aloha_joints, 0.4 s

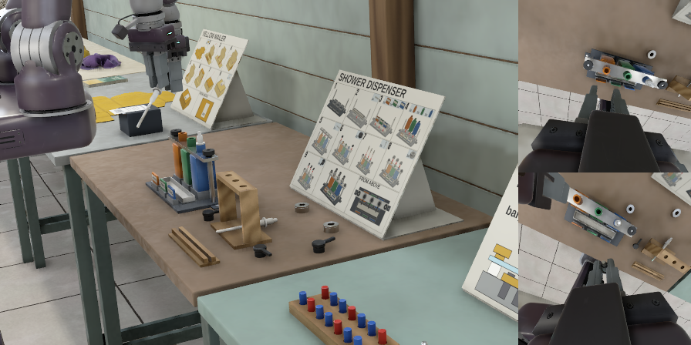R joints -45 13 21 104 -1 37 7, 333 79 291, 7 6 -100, 62 -79 0, 12. L joints 4 32 -9 127 0 30 0, 405 213 252, 0 0 -100, 8 -100 0, 28. Torso joints 801. Base. Camera -177 -1762 615, 35 89 -28, 92 -39 -7
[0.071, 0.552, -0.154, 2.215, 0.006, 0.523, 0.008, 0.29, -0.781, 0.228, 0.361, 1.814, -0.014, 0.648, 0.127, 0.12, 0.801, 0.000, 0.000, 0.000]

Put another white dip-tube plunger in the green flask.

[0.071, 0.553, -0.154, 2.214, 0.006, 0.523, 0.008, 0.29, -0.778, 0.094, 0.462, 1.968, -0.022, 0.256, 0.117, 0.00, 0.801, 0.000, 0.000, 0.000]
